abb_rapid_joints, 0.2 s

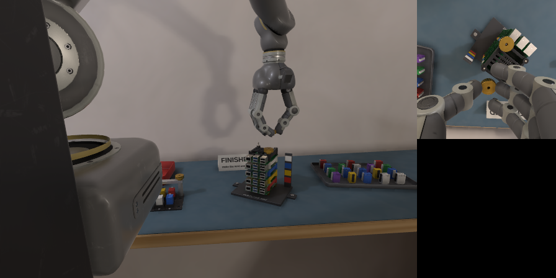R joints 53 26 16 103 -25 61 -144, 468 -346 186, 0 0 -100, -8 100 0, 18, tips 0 -18 175, 30 14 176, 0 23 179, -30 14 176. Torso joints 759. Base. Camera -194 -197 310, 97 5 -23, 5 -100 -4
MoveAbsJ [52.8,26.2,15.7,102.8,-25.4,61.1,-144.1], vmax, fine, tool0;
g_MoveTo 18.0;
Set_thumb [0.0,-18.4,174.9];
Set_index [30.3,14.5,176.4];
Set_middle [0.0,22.8,178.9];
Set_ring [-30.3,14.4,176.1];
Set_torso [758.6];
Set_base [0.0,0.0,0.0];

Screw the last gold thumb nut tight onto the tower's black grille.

MoveAbsJ [53.7,26.5,20.6,104.5,-27.4,59.9,-160.0], vmax, fine, tool0;
g_MoveTo 3.3;
Set_thumb [0.0,-11.5,172.6];
Set_index [30.3,13.5,176.4];
Set_middle [0.0,9.9,174.9];
Set_ring [-30.3,14.8,175.9];
Set_base [-0.1,0.0,0.0];
